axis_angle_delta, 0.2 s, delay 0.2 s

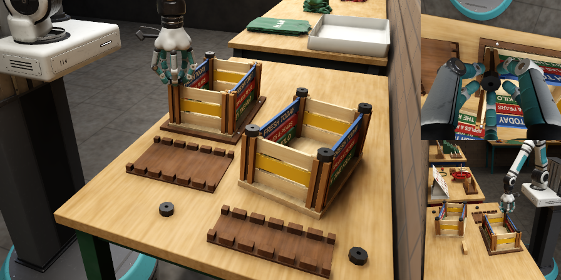R 385 147 164, 0 -1 -100, 71 71 0, 42, tips 0 -29 147, 27 -9 147, 17 23 147, -17 24 146, -27 -9 147. Base. Camera 866 -762 558, -32 80 -51, 93 38 0

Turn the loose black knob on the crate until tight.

position: 0.0 0.0 0.1; rotation: 0.00 0.01 1.00 48.5; gripper: 4.2; index: 0.0 0.0 0.0; middle: 0.0 0.0 0.0; ring: 0.0 0.1 0.0; little: 0.0 0.0 0.0
base: 0.0 0.0 0.0
